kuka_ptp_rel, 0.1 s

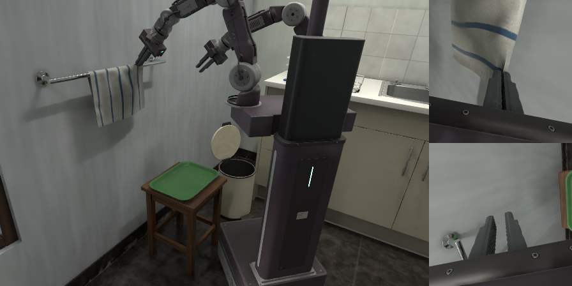R joints -52 33 83 -14 19 -72, 452 278 1026, 50 50 -71, -50 -50 -71, 17. L joints 53 11 107 13 22 -107, 376 571 1062, 46 47 -75, 53 54 66, 2. Torso joints 605. Camera -995 601 1296, 87 -25 -41, -25 -97 5

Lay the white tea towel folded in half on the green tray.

R: PTP_REL {A1 0.03, A2 -0.10, A3 0.16, A4 0.01, A5 -0.08, A6 -0.02}
L: PTP_REL {A1 -0.73, A2 -0.33, A3 -0.09, A4 -1.43, A5 0.27, A6 1.89}
L: GRIP(0.0)
